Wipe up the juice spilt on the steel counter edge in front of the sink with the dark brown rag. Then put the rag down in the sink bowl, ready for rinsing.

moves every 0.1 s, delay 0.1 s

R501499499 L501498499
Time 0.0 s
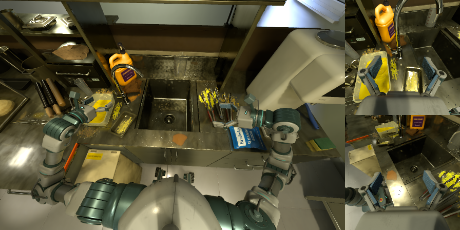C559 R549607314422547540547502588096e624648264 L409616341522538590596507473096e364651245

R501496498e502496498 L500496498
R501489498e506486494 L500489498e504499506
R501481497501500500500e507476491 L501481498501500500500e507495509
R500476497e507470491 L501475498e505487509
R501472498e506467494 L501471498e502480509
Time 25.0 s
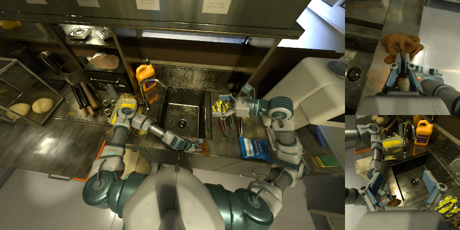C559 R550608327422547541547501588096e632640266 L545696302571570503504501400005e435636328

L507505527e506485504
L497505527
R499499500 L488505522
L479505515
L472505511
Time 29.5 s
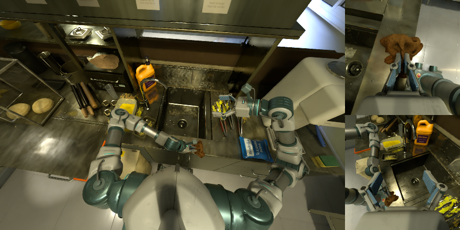C559 R550608327422547541547501588096e632640266 L537696300571571503504501400005e426637327

L525502504e525499504
L521502512e519494504
L514502524e511488504
L507502531e504484504
L497502530e497485503
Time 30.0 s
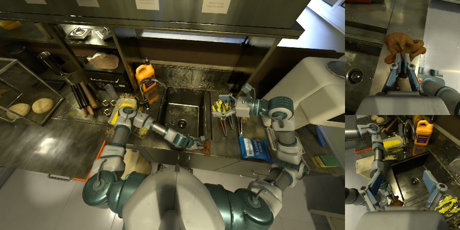C559 R550608327421547541547501588096e631640266 L548695307571571503503500400005e437635329

L487502524e489486502
L478503516e483490500
L473503511e478491499
L469503507e475493497
L468503503e474493496
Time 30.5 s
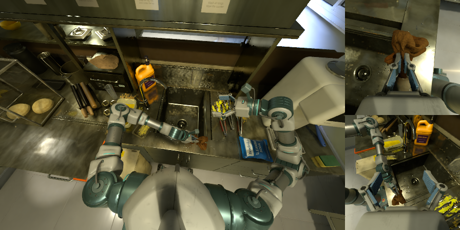C559 R549608327421547541547502588096e630640266 L539695316571570503503501400005e428629329

L469503499
L473503495
L478503485
L483503477
L490502481
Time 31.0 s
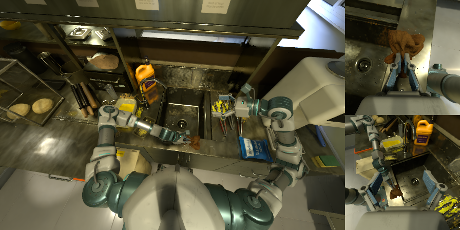C559 R550608327421547541547502588096e631640266 L526696313571570503504501400005e415629325

hold
hold
hold
L502502489e507503502
L505502481e510508502
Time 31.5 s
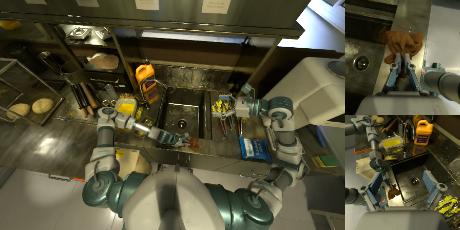C559 R550608327421547541547502588096e631640266 L525695310571570504504501400005e413631324

L512502481e517511503
L520502486e523511505
L526502490e530509506
L529502493e532507506
L530502495e533506505
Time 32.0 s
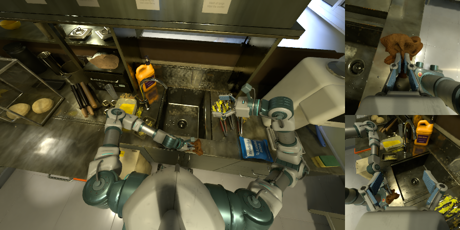C559 R550608327422547541547501588096e632640266 L535695303571571503504501400005e422636326

L528502496e530504504
L525502501
L520502507
L512502514
L505502520
